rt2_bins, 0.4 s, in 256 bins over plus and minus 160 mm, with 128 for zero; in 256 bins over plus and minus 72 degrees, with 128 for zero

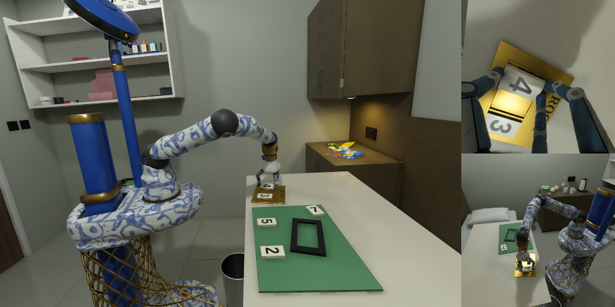R 582 87 31, 11 20 -97, 89 -45 1, 51, tips 0 -67 145, 14 12 148, -10 12 147. Base. Camera 225 -896 462, 15 96 -24, 98 -17 -8

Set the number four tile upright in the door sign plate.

0 128 128 127 126 127 128 191 128 128 128 128 128 128 128 128 128 128 128 128
